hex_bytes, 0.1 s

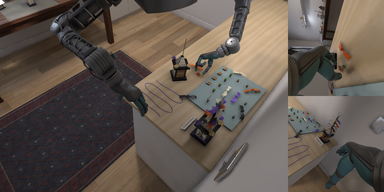R -42 597 428, 0 100 -1, 90 0 -43, 96, tips 15 -12 123, 21 106 124, 4 106 125, -13 107 122. L 354 776 812, -37 71 -60, 85 1 -53, 20, tips 15 -22 125, 15 -71 126, 6 -43 74, -10 -40 66. Base. Camera 1612, 1 79 62, 100 -1 0

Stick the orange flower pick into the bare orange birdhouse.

8008008008008008000008008008008008008008008008008008008007CA8017F481E957800C9F800800800800800800800800800800800800800800800
